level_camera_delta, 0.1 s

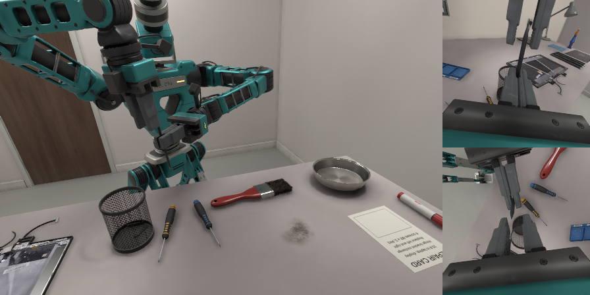R -166 134 454, 8 99 13, 84 0 -54, 24. L -150 190 481, -51 9 -86, -86 0 51, 5. Camera 369, -3 41 91, 100 7 0

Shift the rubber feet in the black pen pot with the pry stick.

R511494518500500500500 L500500500500500500500
